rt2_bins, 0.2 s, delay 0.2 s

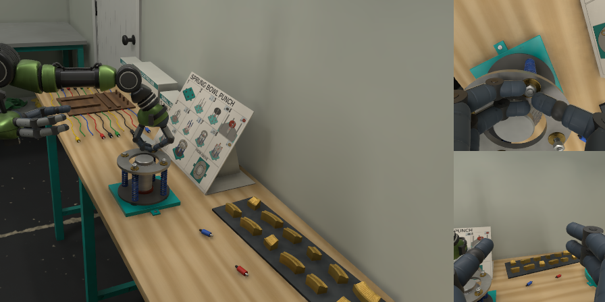R 331 -176 359, 95 -26 17, -28 -96 9, 86, tips 0 -52 146, 12 51 146, -12 51 147. L 622 16 133, 0 0 -100, 86 -51 0, 2, tips 0 11 128, 12 -12 131, -12 -6 129. Base. Camera 148 -1189 783, 47 77 -44, 87 -48 9

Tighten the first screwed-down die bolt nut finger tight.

0 128 128 128 128 128 128 81 128 128 128 128 128 128 128 128 128 127 129 128 127 128 68 255 128 127 128 128 128 128 128 128 128 128 128 128
